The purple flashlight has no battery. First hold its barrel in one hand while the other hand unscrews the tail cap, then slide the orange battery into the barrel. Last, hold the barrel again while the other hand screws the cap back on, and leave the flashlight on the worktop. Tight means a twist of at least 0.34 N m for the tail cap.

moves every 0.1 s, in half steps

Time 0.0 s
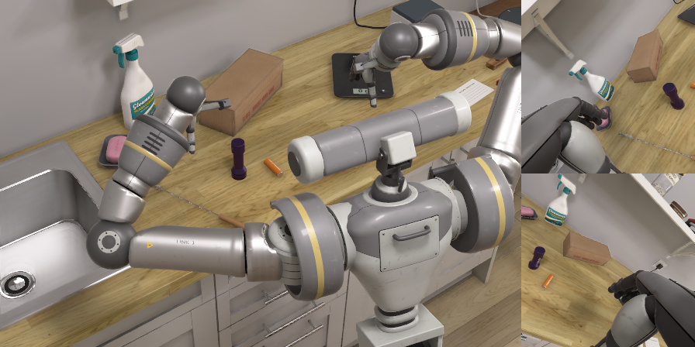C542 R548750591500600500465500594081t513490603i518589604m503590605r489590602l476588586e631725591 L453767572500600500535500406081t513510603i518411604m503410605r489410602l476412586e426766493

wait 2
Li501500500r500509501l500502501
Lm501500500r500536496l502520506
Li502500500m502500500r502554473l505545497
Lr502544457l506552473
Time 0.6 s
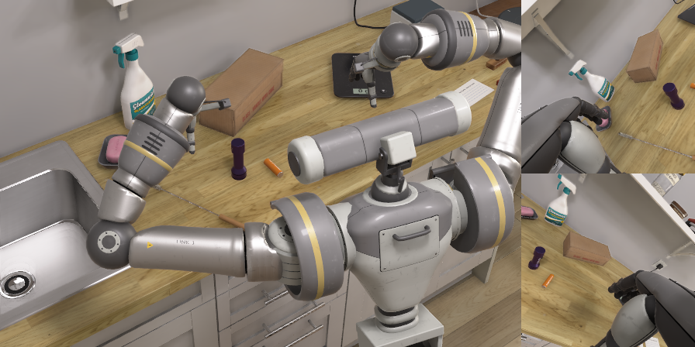C542 R548750591500600500465500594081t513490603i518589604m503590605r489590602l476588586e631725591 L453767572500600500535500406081t513510603i519411604m504411605r489434602l478424590e426766493

Lr502521462l504533460
hold
Ll500500488
Lr500500498l500500496
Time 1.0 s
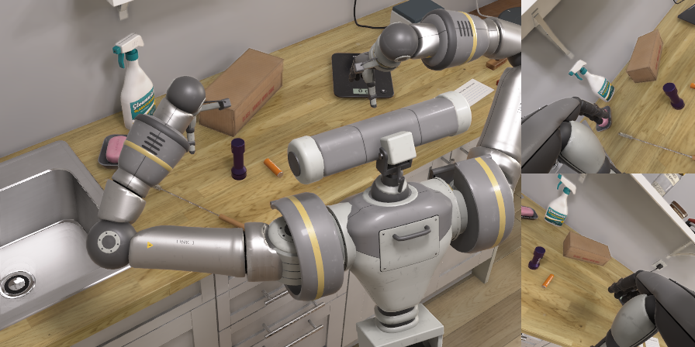C542 R548750591500600500465500594081t513490603i518589604m503590605r489590602l476588586e631725591 L453767572500600500535500406081t513511603i520411604m505411605r491467559l482468552e426766493

Lr500499497
R499502498496502502500 Lr500499497
R497506497493506503500
R494510496487508506500
R493514494482512508500
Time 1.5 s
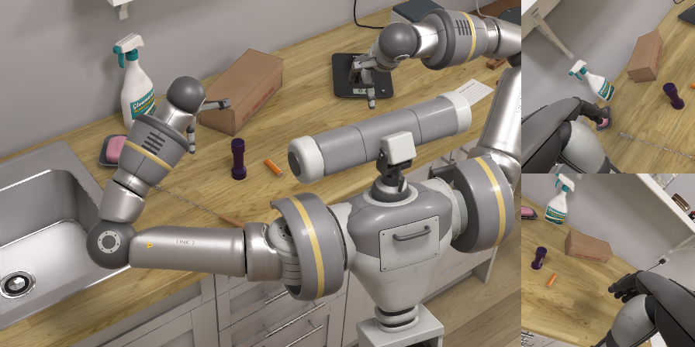C542 R547752590497600494469505595081t513490603i518589604m503590605r489590602l476588586e630725591 L453767572500600500535500406081t513511603i520411604m505411605r492466556l482468551e426766493

R492518492478518510500e503502501
R489520490474522511500e501502502
R485520487468526512500e496506506
R485524487462530512500e499510507
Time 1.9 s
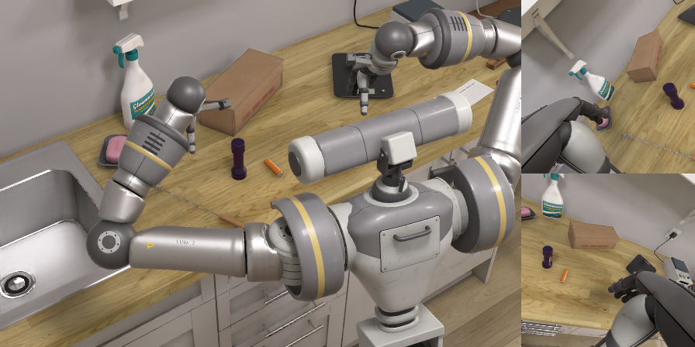C542 R544756587487596476483522596081t513490603i518589604m503590605r489590602l476588586e630726592 L453767572500600500535500406081t513511603i520411604m505411605r492466556l482468550e426766493

R484524487458536514500e501510506
R482522484455542513500e498510505
R480520480452548510500e495510509
R479520483447552508500e496514511
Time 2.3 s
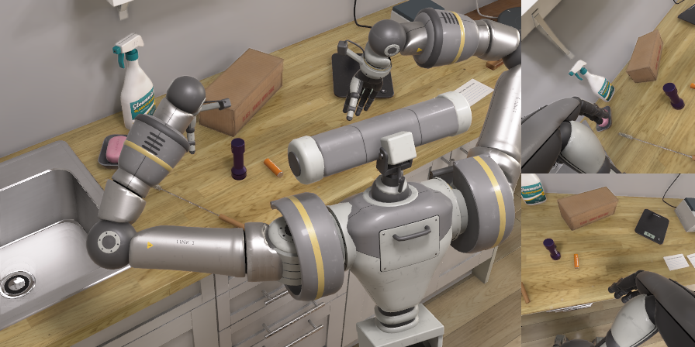C542 R540760583469584455505549587081t513490603i518589604m503590605r489590602l476588586e630729594 L453767572500600500535500406081t513511603i520411604m505411605r492466556l482468550e426766493

R479520487443558505500e498514510
R478516490439562500500e498514510
R476512491435566496500e497518512
R476512491432570490500e494516511
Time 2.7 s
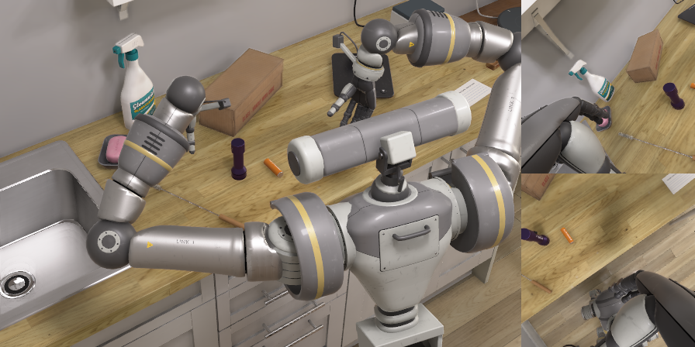C542 R533763580439555443539584538081t513490603i518589604m503590605r489590602l476588586e629732596 L453767572500600500535500406081t513511603i520411604m505411605r492466556l482468550e426766493

R476512495432574484500e496516511
R475510502428576479500e496518511
R476508504425576474500e496518511
R478508510423576468500e498518510
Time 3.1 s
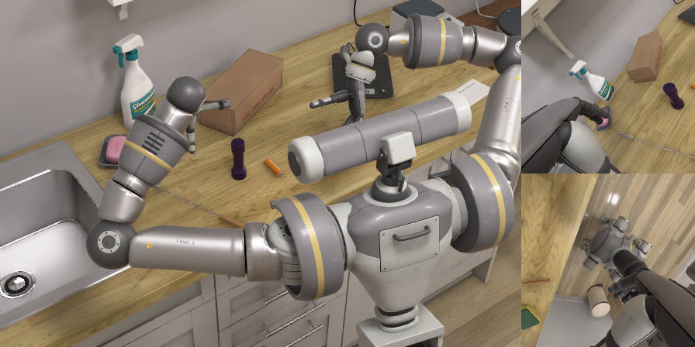C542 R528765580419539457553580473081t513490603i518589604m503590605r489590602l476588586e628736599 L453767572500600500535500406081t513511603i520411604m505411605r492466556l482468550e426766493

R479508516421574465500
R478508520417572460500
R479508522415568456500
R479506527414564452500
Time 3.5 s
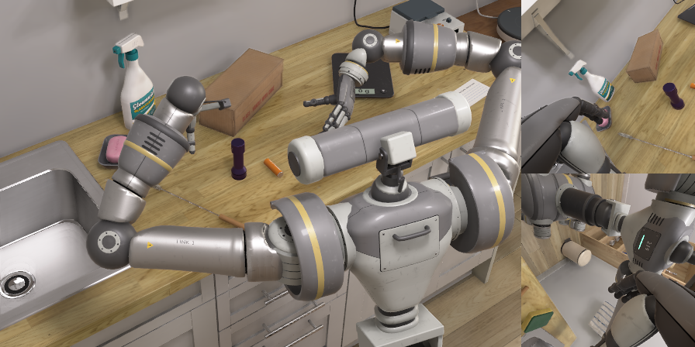C542 R523767584413545480534527410081t513490603i518589604m503590605r489590602l476588586e627740601 L453767572500600500535500406081t513511603i520411604m505411605r492466556l482468550e426766493

R480508530411562451500
R480508535409558452500
R482510538410554454500
R483510540410548454500
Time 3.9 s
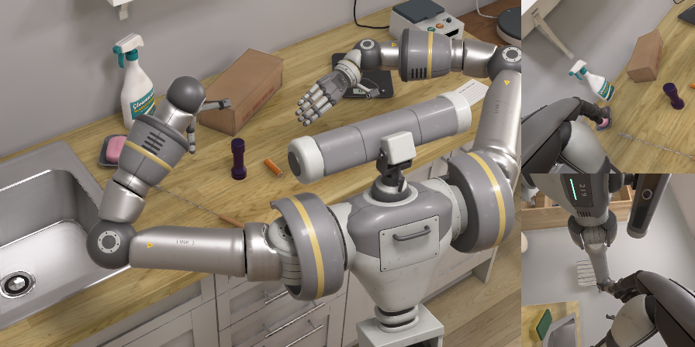C542 R518769592427565479480450416081t513490603i518589604m503590605r489590602l476588586e627744603 L453767572500600500535500406081t513511603i520411604m505411605r492466556l482468550e426766493

R484510544409544457500
R486512548413542460500
R487514551414538463500
R490516552416536467500
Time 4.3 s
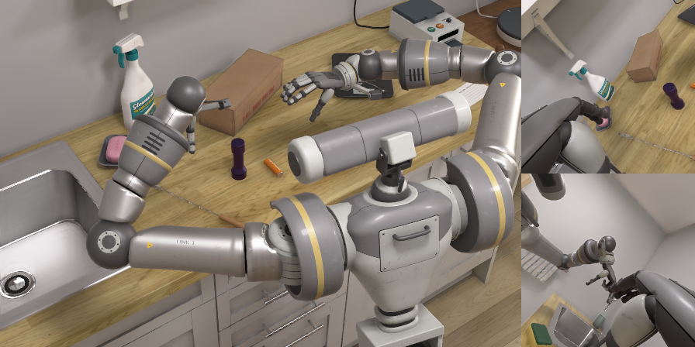C542 R515772602437563455440424476081t513490603i518589604m503590605r489590602l476588586e627748604 L453767572500600500535500406081t513511603i520411604m505411605r492466556l482468550e426766493

R490518552422532471500
R493518553425528474500
R496520550429526478500
R497522547436526482500
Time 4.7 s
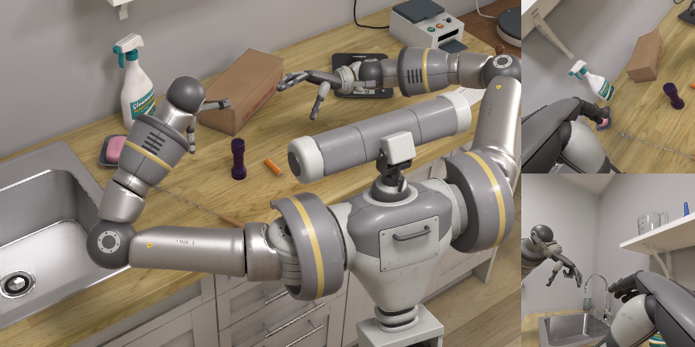C542 R514775613436544437427440533081t513490603i518589604m503590605r489590602l476588586e626752605 L453767572500600500535500406081t513511603i520411604m505411605r492466556l482468550e426766493

R500522546443522484500
R501518541449520487500
R500518535456518489500
R502518530464514492500
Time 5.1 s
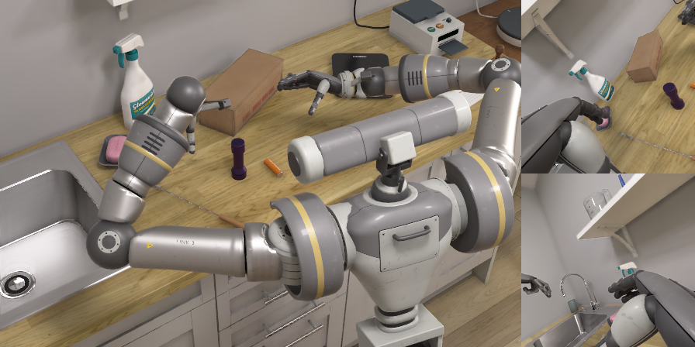C542 R513779622430526434429465561081t513490603i518589604m503590605r489590602l476588586e627754605 L453767572500600500535500406081t513511603i520411604m505411605r492466556l482468550e426766493

R502514525472510495500
R502510519479508496500
R500506511486506497500
R502504505
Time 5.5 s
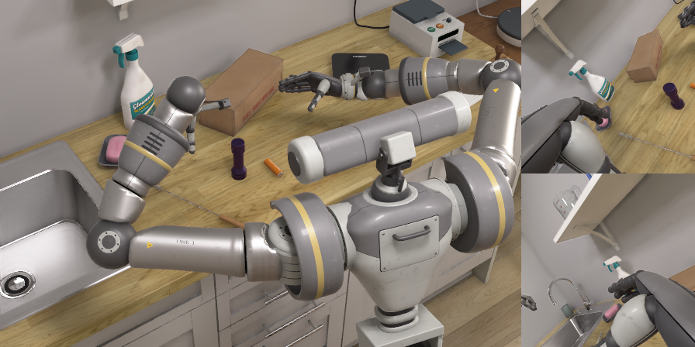C542 R514781627425515435433482572081t513490603i518589604m503590605r489590602l476588586e627755606 L453767572500600500535500406081t513511603i520411604m505411605r492466556l482468550e426766493

R501502502
R500500500500500500500
hold
hold
Rt500503501i500497501m500497500r500497500l500498501 L513508525500492500500t500497501i500506501m500503500
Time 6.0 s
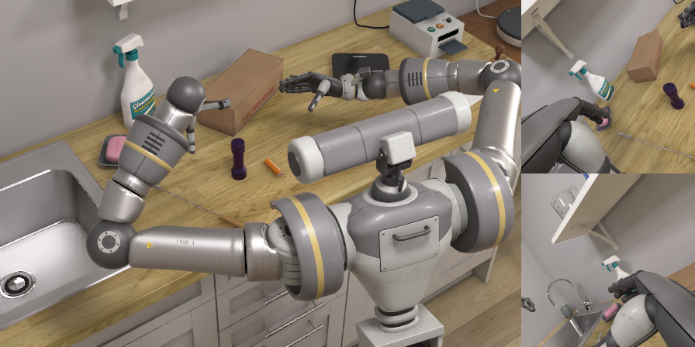C542 R514781627425514435433483573081t513490603i518589604m503590605r489590602l476588586e627755606 L453767572500600500535500406081t513511603i520411604m505411605r492466556l482468550e426766493

Rt500506501i500494501m500493500r500493500l500495503 L529516553500484500500t500494501i500509501m500507500
Rt500509501i500491501m500490500r500491500l500493504 L541522574500478500500t500491501i500511501m500510500
Rt500506500i500495500m500494500r500495500l500493503 L544524581500476500500t500489500i500510500m500511500
Rt500505500i500496500m500495500r500495500l500497501 L547526582500474500500t500489500i500504500m500511500e523488599
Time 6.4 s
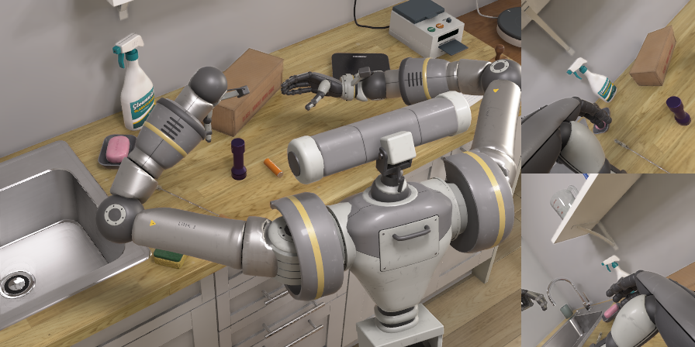C542 R514782627425514435433483573070t513498605i518580605m503581605r490582602l476581589e627755606 L461771586500600500549500413067t513501605i520423606m505420605r492466556l482468550e428767512

Rt500501500i500501500m500499500r500496500l500498501 L547526582500474500500t500495500i500504500m500505500e528476590
Rt500513501i500493501m500496500r500496500 L546526585501474502500t500495500i500503500m500504500e534466583
Rt500502500i500499500m500499500r500499500 L546532585500474500500t500494500r500500499l500499499e539462579
Rt500503500i500499500m500499500r500499500 L543540577502474499500t501481499i500508500m500508499r500500498l500499498e542480576
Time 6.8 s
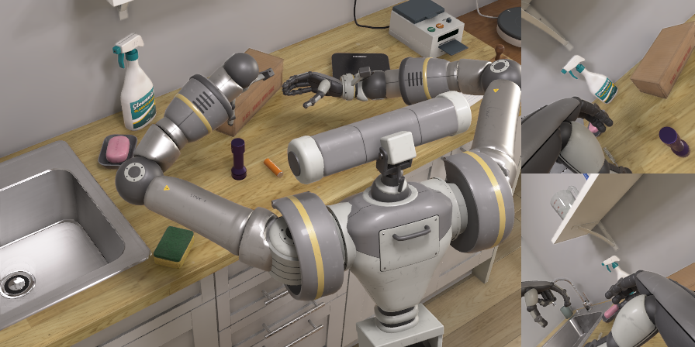C542 R514781627425514435434483573061t513504605i518577606m503578605r490578602l476579590e627755606 L470777603500600499564500423055t513495604i520427605m505427605r492466556l482468550e436760532

Rt501516499i500492500m500494500 L539552570503474501500t500499500i501500500m500501500r500500499l501500500e541494569
Rt500498500i500501500m500499500 L529564553500480500500i500499500l500500501e532500549
Ri500501500 L518568531500488500500t499509500r500500501l500500501e517514530
L506564513502494499500e506524513
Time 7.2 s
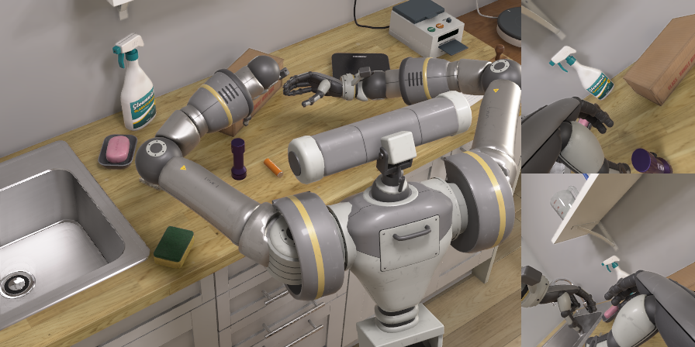C542 R514781627425514435433483573057t513507605i518576606m503576605r490577602l476579590e627755606 L478791617500600500576500436050t513491604i520429606m505429605r492466555l482467550e443760543

L502554504
Ri500500499 L500530500500500500500
hold
hold
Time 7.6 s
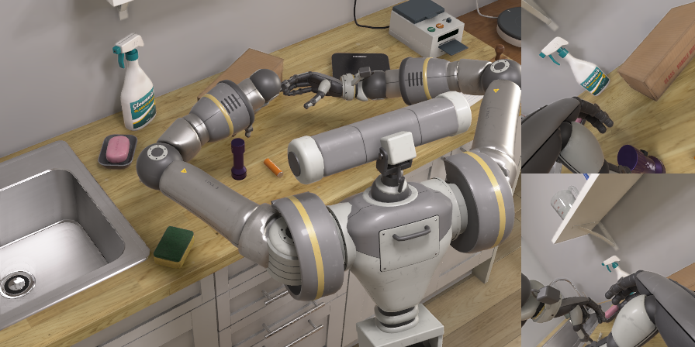C542 R514781627425514435433483573062t513502605i518577605m503577605r490577602l476579590e627755606 L478798618500600500577500436052t513493604i520428606m505428605r492466556l482467550e442764544

L500500500
L500504500t500497500i500501500m500502500
L501522497t500495500
L502540495t501483499i500507500m500508499r500500498l500500499
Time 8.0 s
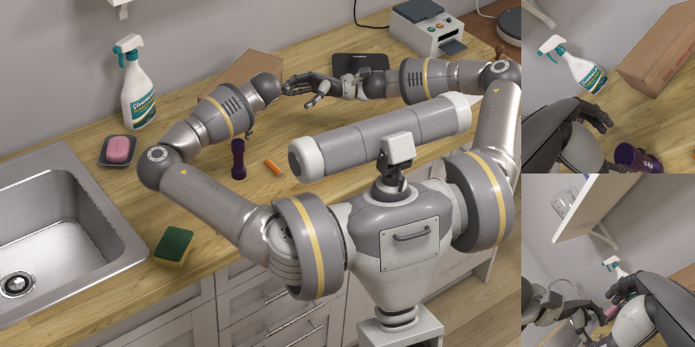C542 R514781627425514435433483573062t513502605i518577605m503577605r490577602l476579590e627755606 L478802617500600500577500436048t513490604i520429606m505430605r492466556l482467550e442765543

L502544495t500499500i500502500m500502500r501500500l501500500
L503540497i500501500r500500501
L503532497r500500501
L501522497
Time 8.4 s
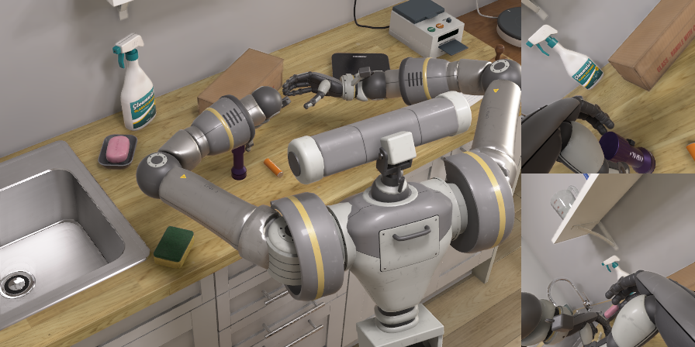C542 R514781627425515435433483573062t513502605i518577605m503577605r490577602l476579590e627755606 L479810616500600500577500436045t513489604i520432606m505432605r492466556l483467550e442770543

L499512498
hold
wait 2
Lt500496500i500503500m500503500
Lt500492500i500507500m500507500
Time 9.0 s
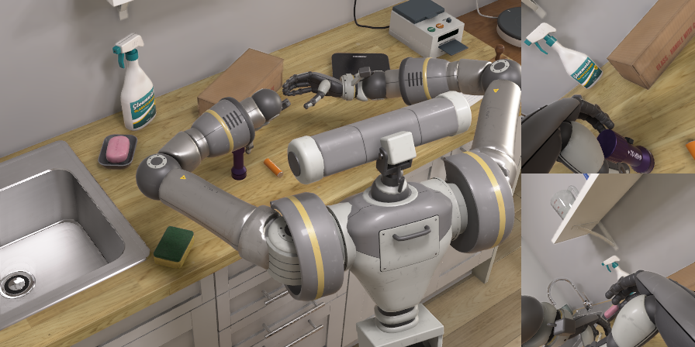C542 R514781627425514435433483573062t513502605i518577605m503577605r490577602l476579590e627755606 L479811616500600500577500436045t512489604i520432606m505432605r492466556l483467550e442771543

Lt500489500i500510500m500510500
Lt500489500i500511500m500511500
Lt500496499i500503499m500502499
Lt501489497i500504498m500505497r500500498l500500498
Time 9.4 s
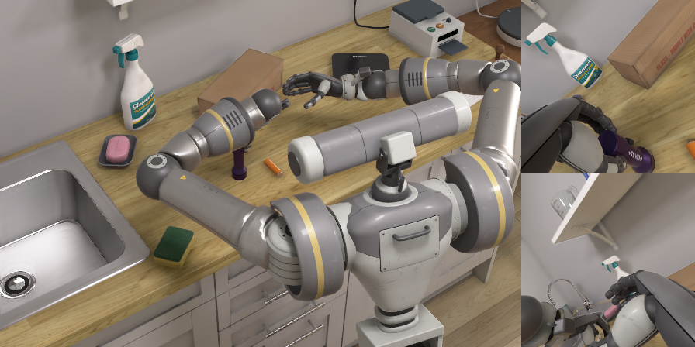C542 R514781627425514435433483573062t513502605i518577605m503577605r490577602l476579590e627755606 L479811616500600500577500436029t513481605i520442605m505440605r492466556l483467550e442771543

Lt502481494i499506497m500508496
Lt502481494i499508498m500509497r500500497l500500498
Lt501481495i499509498m499511497l500500498
Lt501482495r500500498
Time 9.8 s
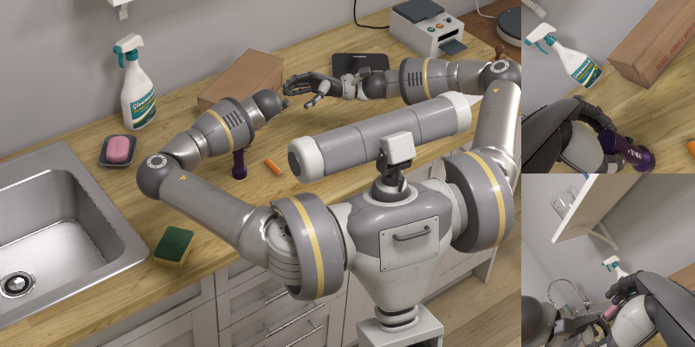C542 R514781627425514435433483573062t513502605i518577605m503577605r490577602l476579590e627755606 L479811616500600500577500436026t513479604i520442605m505440605r492466553l482467547e442771543

Lr500500498l501500498
Lr500500498
Lt500488497i499505499m501507498r500500498l500500498
L500484500r500500498l500500498
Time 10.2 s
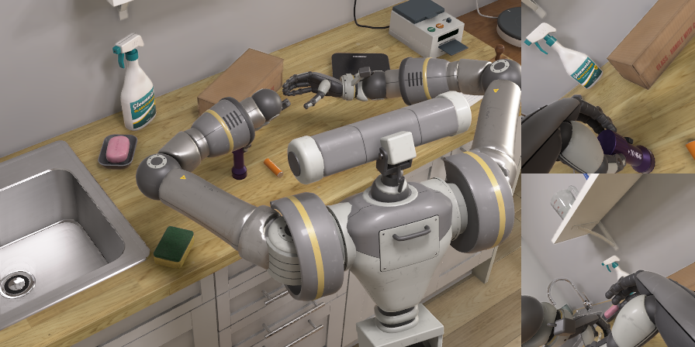C542 R514781627425514435433483573062t513502605i518577605m503577605r490577602l476579590e627755606 L479811616500600500577500436026t513479604i520442605m505440605r492467550l482467545e442771543

L502458499500504500500r500500498e499474498
L502450499503512501500r500499498l500499498
L502464499503526501500t500486497i499506499m499508498
L502478499503534501500t500484496i499507499m499509497
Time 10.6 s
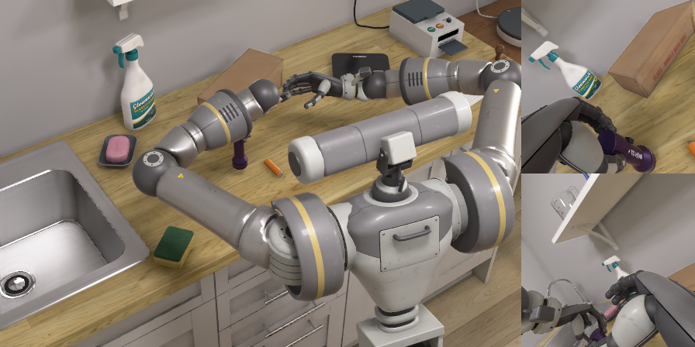C542 R514781627425514435433483573062t513502605i518577605m503577605r490577602l476579590e627755606 L479802616500600501567501426026t513480604i520442605m505440605r492466548l482466543e440766541

L503482501504536500500t501482495i499508499m500510497r499499499l500499499
L503482501504538500500t501481494i499509498m500511496
L504482498504538500500t501480494i499510497m500512496
L504482498504536500500r500499499e485494471
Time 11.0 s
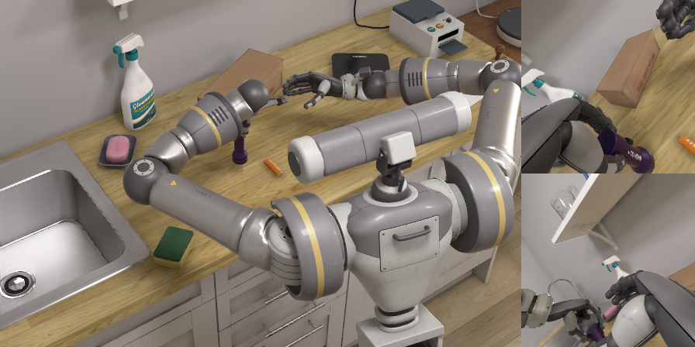C542 R514781627425515435433483573062t513502605i518577605m503577605r490577602l476579590e627755606 L480798616500600505544504410026t512479604i520443605m505440605r491465547l482465543e437766535

L504482498504536500500e486494473
L504482498504536500500e487498475
L504484500504536500500e489500479
L504482500503538501500
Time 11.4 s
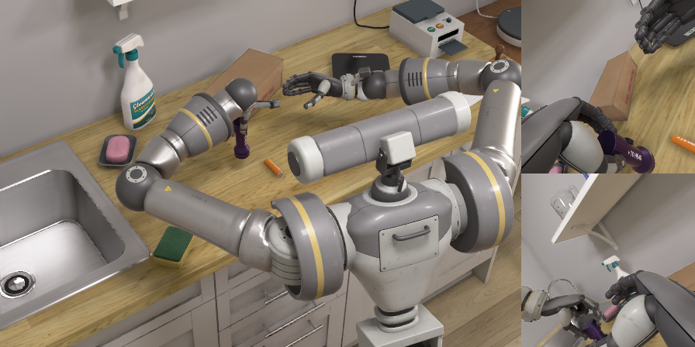C542 R514782627425514435433483573062t513502605i518577605m503577605r490577602l476579590e627755606 L481794616501600507517507402026t512480604i520443605m505441605r492464547l482465542e434765530

L506482499503538501500
L506482499504536500500
L504484500504536500500
L504484500504536500500
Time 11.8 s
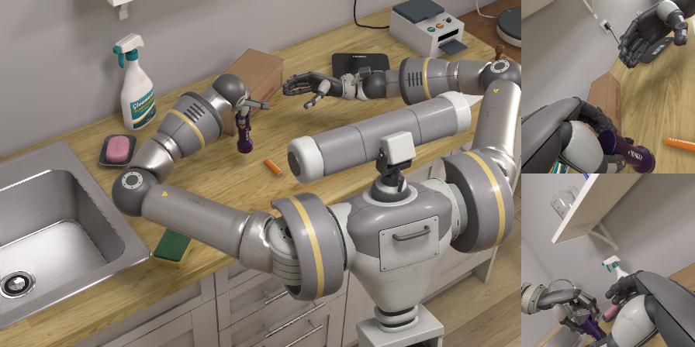C542 R514781627425514435433483573062t513502605i518577605m503577605r490577602l476579590e627755606 L482790616503599510488510401026t512480604i520443605m505441605r492464547l482465542e432766526

L506486499504536500500
L508484499505536502500
L508484499503538503500
L509484500503538501500e501498502
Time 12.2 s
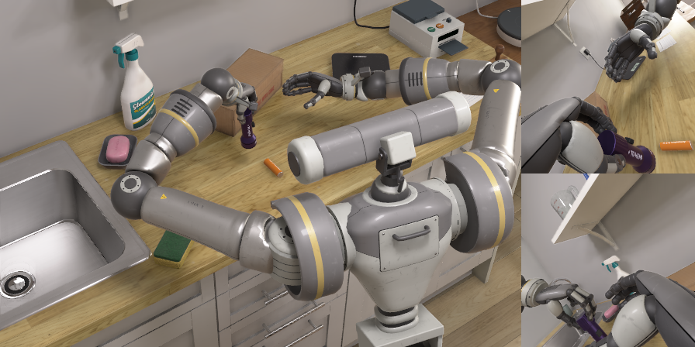C542 R514781627425515435433483573062t513502605i518577605m503577605r490577602l476579590e627755606 L483787616505599512464513408026t512480604i520443605m505441605r492464547l482465542e432767526

L509486500504536500500e502498505
L509486500504536500500e503502507
L509486500503538501500
L511484500504538500500
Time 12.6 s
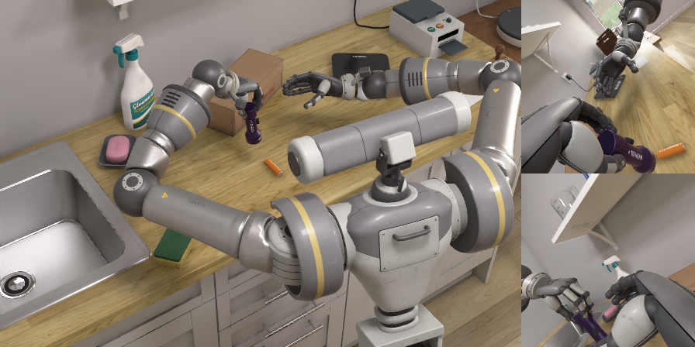C542 R514781627425514435433483573062t513502605i518577605m503577605r490577602l476579590e627755606 L486784616508599513437515424026t512480604i520443605m505441605r492464547l482465542e433767527

L511486500504536500500
L511486500503536503500
L511486500505538502500
L511486500504538500500t502479494i499509498r500499500
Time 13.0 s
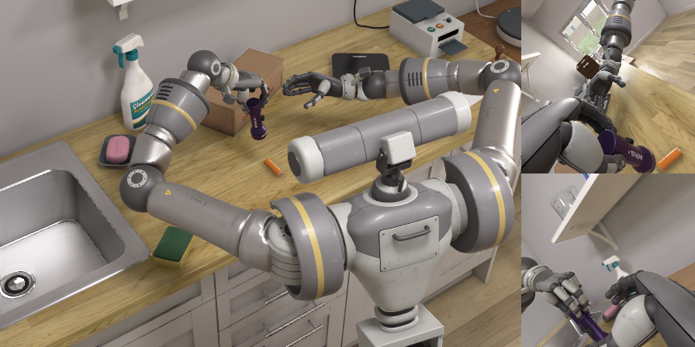C542 R514781627425514435433483573062t513502605i518577605m503577605r490577602l476579590e627755606 L488781616511598514418517446026t512480604i520443605m505441605r492464547l482465542e435769532

L511488500503536501500
L512488502503536501500
L513488501504536500500
L513488499505536502500e518492527
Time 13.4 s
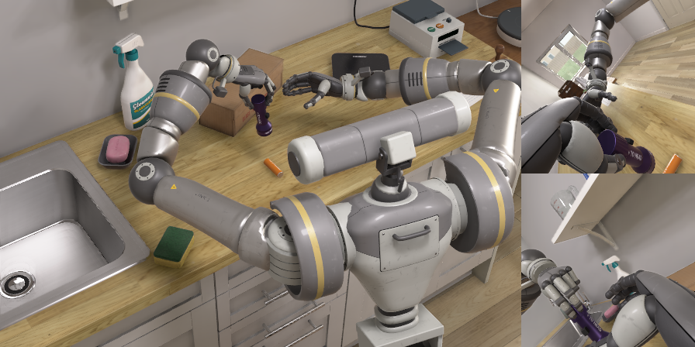C542 R514781627425514435433483573062t513502605i518577605m503577605r490577602l476579590e627755606 L491778616515598513406518471026t512479604i520443605m505441605r492464547l482465542e439770539

L511488500505538502500
L513486501503538501500
L513490501503536501500
L513490501504536500500
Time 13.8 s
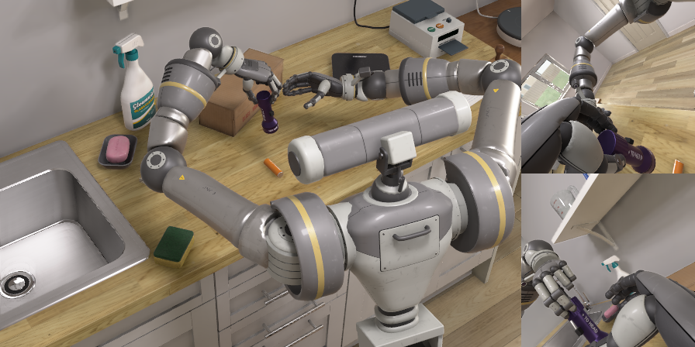C542 R514782627425514435433483573062t513502605i518577605m503577605r490577602l476579590e627755606 L494776616517598511401517500026t512479604i520443605m505440605r492464547l482465542e444768546

L513488501504536500500
L513486501503536503500
L513488501503536503500
L513490501503536501500e530484528
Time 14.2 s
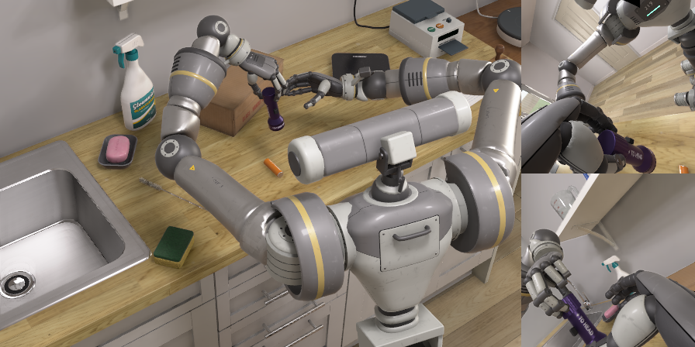C542 R514781627425514435433483573062t513502605i518577605m503577605r490577602l476579590e627755606 L497773616519598509405516528026t512479604i520443605m505440605r492464547l482465542e451766553

L513490501504536500500e532482528
L511490500503528501500e525488522
L506494499501514502500e514494511
L500500500
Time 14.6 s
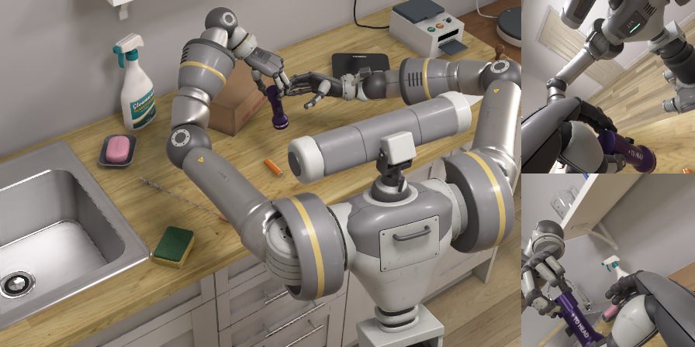C542 R514782627425514435433483573062t513502605i518577605m503577605r490577602l476579590e627755606 L499772616520598507411515544026t512479604i520443605m505440605r492464547l482465542e456764558

hold
hold
hold
hold
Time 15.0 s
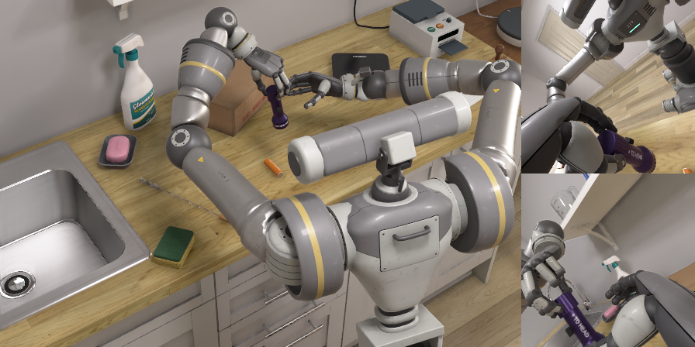C542 R514781627425514435434483573062t513502605i518577605m503577605r490577602l476579590e627755606 L499771616520598507411515544026t512479604i520443605m505440605r492464547l482465542e456763558

hold
hold
hold
hold
hold
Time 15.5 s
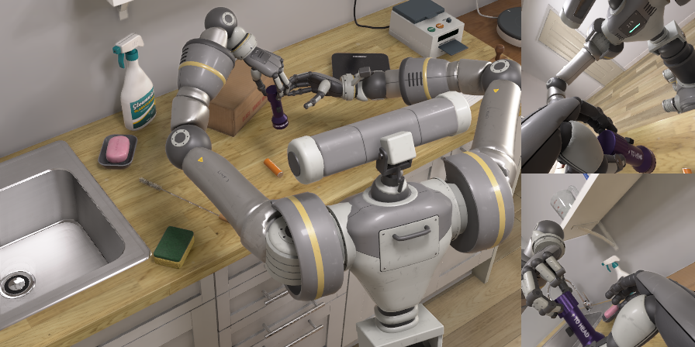C542 R514781627425514435433483573062t513502605i518577605m503577605r490577602l476579590e627755606 L499772616520598507411515544026t512479604i520443605m505440605r492464547l482465542e456764558

R476502480t500501499i500499500m500499500r500499500l500499501
R454504459498500501500t500504500i500496500
R440508448t500499500i500499500
R439508446498502501500t500499500
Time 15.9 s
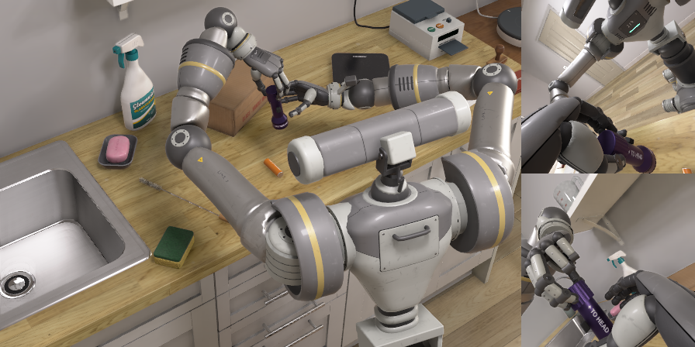C542 R503783618425514435434483573059t513504605i518575605m503576605r490576602l476578591e623759608 L499772616520598507411515544026t512479604i520443605m505440605r492464547l482465542e456764558

R446506451
R456504460498500501500
R468502471
R476502480498500501500
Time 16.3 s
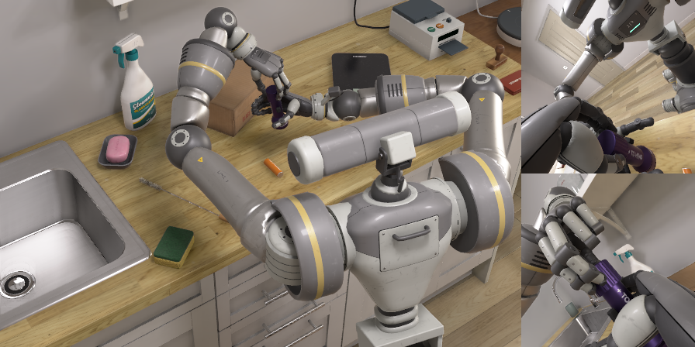C542 R494783610425513435434484573060t512503604i518575605m503576605r490576602l476578591e618767610 L499772616520598507411515544026t512479604i520443605m505440605r492464547l482465542e456764558

R489500490
R497500497 Lt503479494m500512496
R500500500
hold
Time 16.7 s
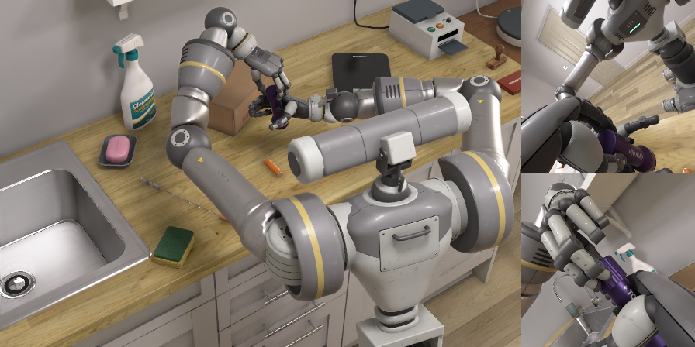C542 R493784609425512435434484573060t512503604i518575605m503576605r490576602l476578591e617769610 L499771616520598507411515544026t513480604i520443605m506441605r492464547l482465542e456764558

hold
Rt499494500i500493500m500494500r500494500l500496501
Rt497483497i500486501m500487501r500485500l498490503
Rt497481496i502489502m499488502r498486501l498483503
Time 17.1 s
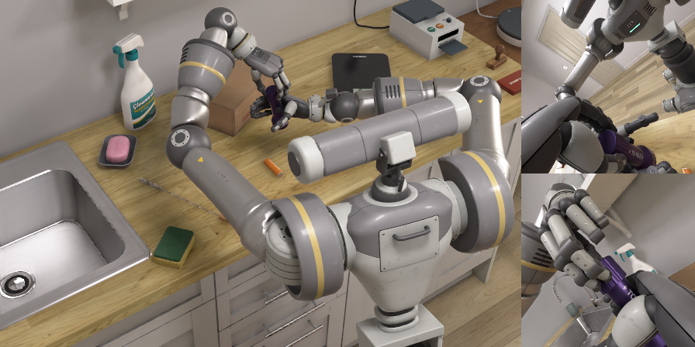C542 R493784609425512435434484573062t511492604i518566606m503567606r490567602l475571593e617769610 L499772616520598507411515544026t514480604i520443605m506441605r492464547l482465542e456764558

Ri501482497m500483495r499482497l499483502
Ri500482496m501483494r500483495l502483500
Ri499482495m501483493r502483494l504484498
Ri499484493m501485492r502485492l505485497
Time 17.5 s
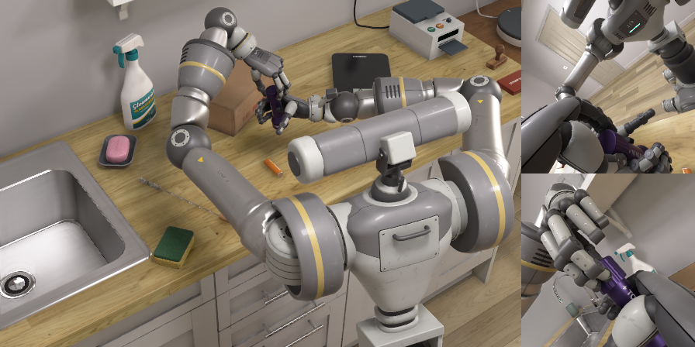C542 R493784610425512435434484573051t509483600i518546602m504547600r490546597l477549593e617769610 L499772616520598507411515544026t514480604i520443605m506441605r492464547l482465542e456764558

Ri498484491m500486490r502486491l506486495
Ri498485490m500487489r502487490l506487494
Ri498487489m500488488r502488489l505487493
Ri499488488m500490487r501489488l504489492 Lt500479493
